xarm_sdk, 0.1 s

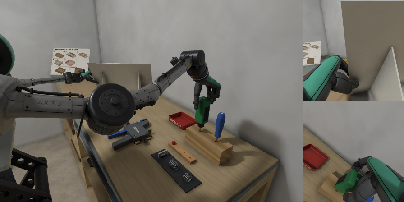R 717 -198 216, 3 -1 -100, 100 7 3, 71, tips 15 4 125, 24 89 126, 6 90 125, -10 40 66, -21 39 60. L 521 627 126, 74 2 -67, -42 -76 -50, 1, tips 14 -35 125, 22 -50 125, 6 -53 125, -10 -42 56, -22 -42 51. Base. Camera 188 -630 508, 50 77 -40, 84 -54 0
right.set_servo_cartesian([717.1, -197.7, 215.6, 178.5, 0.9, 94.0])
right.set_gripper_position(626)
right.move_thumb(15.1, 3.7, 124.6)
right.move_index(23.6, 89.1, 125.9)
right.move_middle(6.4, 89.7, 125.0)
right.move_ring(-9.8, 39.9, 66.1)
right.move_little(-21.4, 39.0, 59.6)
left.set_servo_cartesian([521.5, 627.1, 125.9, -143.4, -33.7, -51.5])
left.set_gripper_position(12)
left.move_thumb(14.2, -35.0, 124.7)
left.move_index(22.3, -49.8, 125.5)
left.move_middle(6.3, -52.9, 124.6)
left.move_ring(-9.7, -42.3, 55.9)
left.move_little(-22.0, -42.0, 50.8)
base.move(0.0, 0.0, 0.0)

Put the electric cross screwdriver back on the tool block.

right.set_servo_cartesian([717.4, -197.4, 215.5, 178.5, 0.9, 94.0])
right.set_gripper_position(628)
right.move_thumb(15.0, 3.3, 124.6)
right.move_index(23.6, 89.4, 125.8)
right.move_middle(6.3, 89.7, 124.9)
right.move_ring(-9.9, 39.8, 66.1)
right.move_little(-21.5, 39.0, 60.1)
left.set_servo_cartesian([521.8, 627.1, 124.8, -143.3, -33.5, -51.4])
left.set_gripper_position(33)
left.move_thumb(14.3, -34.6, 124.7)
left.move_index(22.3, -54.8, 126.5)
left.move_middle(6.3, -55.2, 124.8)
left.move_ring(-9.9, -41.7, 56.1)
left.move_little(-21.7, -42.0, 50.7)
